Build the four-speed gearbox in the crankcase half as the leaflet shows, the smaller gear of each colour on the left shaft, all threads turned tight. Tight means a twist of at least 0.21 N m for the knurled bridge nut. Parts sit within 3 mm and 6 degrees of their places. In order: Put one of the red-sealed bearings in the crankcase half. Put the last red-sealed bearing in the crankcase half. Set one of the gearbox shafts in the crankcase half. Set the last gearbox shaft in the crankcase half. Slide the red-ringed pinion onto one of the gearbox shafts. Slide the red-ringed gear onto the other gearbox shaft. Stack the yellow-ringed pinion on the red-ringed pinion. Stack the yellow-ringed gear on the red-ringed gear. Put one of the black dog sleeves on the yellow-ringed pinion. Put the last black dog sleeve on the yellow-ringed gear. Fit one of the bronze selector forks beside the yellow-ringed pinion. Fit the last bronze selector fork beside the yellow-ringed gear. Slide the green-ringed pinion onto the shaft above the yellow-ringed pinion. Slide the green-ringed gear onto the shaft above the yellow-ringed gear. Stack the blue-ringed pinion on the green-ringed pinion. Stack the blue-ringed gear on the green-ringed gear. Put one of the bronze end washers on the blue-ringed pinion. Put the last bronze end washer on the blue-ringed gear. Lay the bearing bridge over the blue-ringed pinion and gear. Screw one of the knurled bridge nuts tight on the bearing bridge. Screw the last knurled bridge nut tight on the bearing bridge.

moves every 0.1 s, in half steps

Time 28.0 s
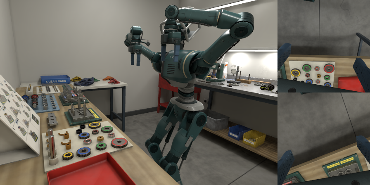C513 R493516527500600499535499406110e480473601 L536506455499600500534501406110e608465434

hold
R500494500 L500494500
R500482500e500482500 L500482500e500482500
R500464500e500464500 L500464500e500464500
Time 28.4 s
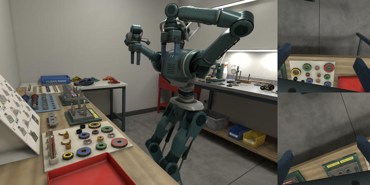C513 R493513527500600499535499406110e481471601 L536503455499600501534501406110e608464435

R500452500e500454500 L500452500e500454500
R500450500e502454500 L500448500e500454502
R500452500e502456500 L500452500e500456502
R500458500e500460500 L500460500e500458500
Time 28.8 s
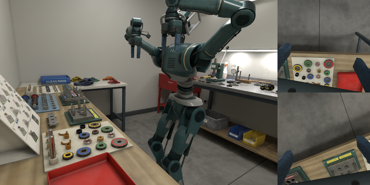C513 R493503527500600499535499406110e481462601 L536492455499600500534501406110e608454435

R500464500e498460500 L500466500e500460498
R500476500e496466500 L500476500e500468496
hold
hold
